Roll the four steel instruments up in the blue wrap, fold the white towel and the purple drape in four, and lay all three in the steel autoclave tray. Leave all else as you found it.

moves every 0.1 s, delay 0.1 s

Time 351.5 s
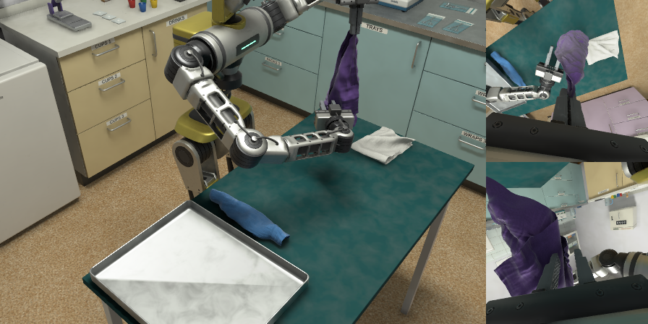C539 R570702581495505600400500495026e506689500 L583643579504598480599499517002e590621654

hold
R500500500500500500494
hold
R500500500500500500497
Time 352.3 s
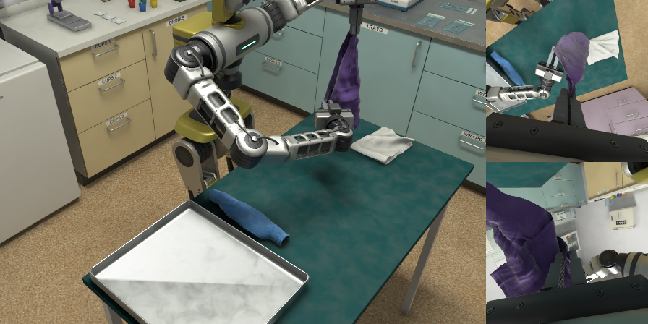C539 R569702581495505600400499495011e506689500 L583643579504598480599499517002e590621654

hold
R500500500500500500497
hold
hold
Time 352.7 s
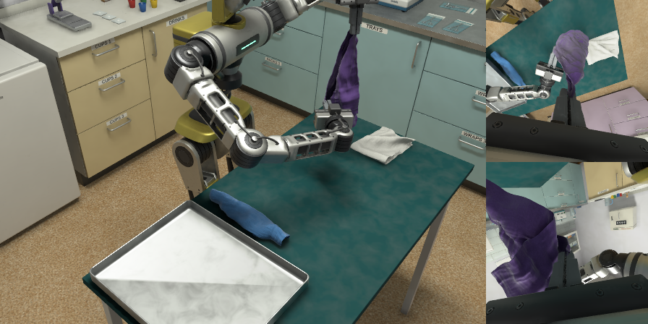C539 R569702581495505600400499495002e506689500 L583643579504598480599499517002e590621654

hold
hold
R500500500500500500504
hold
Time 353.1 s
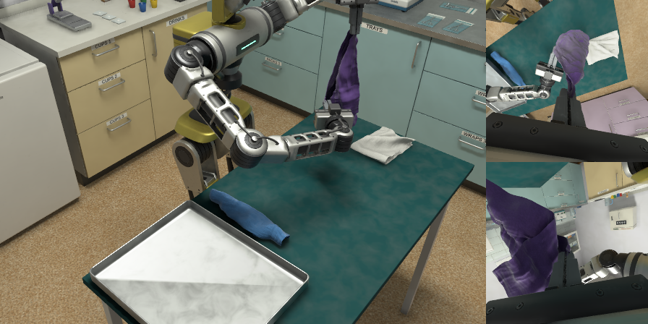C539 R569702581495505600400499495002e506689500 L583643579504598480599499517002e590621654

hold
hold
hold
hold
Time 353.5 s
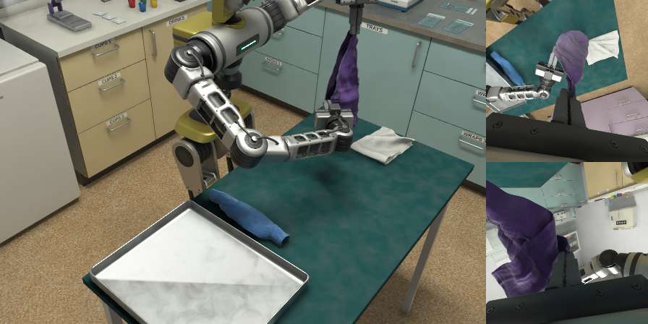C539 R569702581495505600400499495002e506689500 L583643579504598480599499517002e590621654

R496495492496503500500 L498500500500493501500
R491491485492505501500 L496501499501486501500e496493499
R489489482490505501500 L494501497502484501500e496491498
R489489482490505501500 L494501497501484501500e497492496
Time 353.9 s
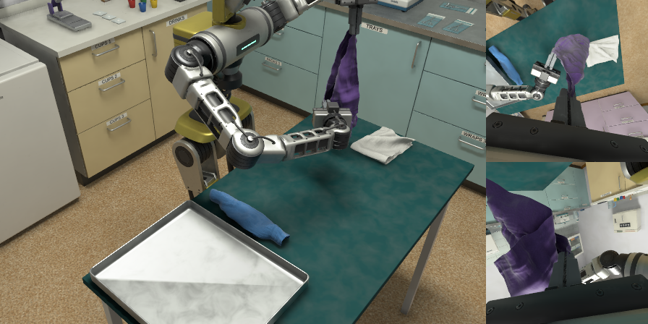C539 R567699577500513599400498500002e500683492 L582643579506598481595500530002e589619654

R490490482490505501500 L496501498501484501500e497494497
R490490483490505502500 L496501499501484501500e497494496
R490489483490505502500 L495501499501484501500e497494496
R489489482491504501500 L495501498501484501500e497493496
